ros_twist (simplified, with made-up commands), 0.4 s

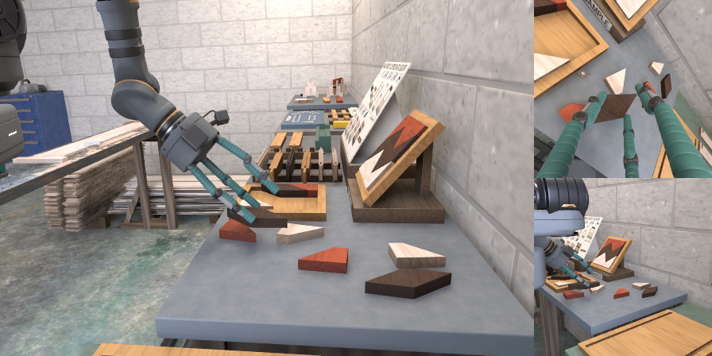R 533 138 85, 67 -25 -70, 65 -24 72, 65. Base. Camera 385 -559 338, 22 93 -28, 97 -25 -4

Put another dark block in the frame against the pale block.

twist: {linear: {x: 0.115, y: 0.194, z: -0.001}, angular: {x: 0.01, y: 0.00, z: -0.04}}
gripper: {position: 0.061}
cmd_vel: {linear: {x: 0.000, y: 0.000}, angular: {z: 0.000}}
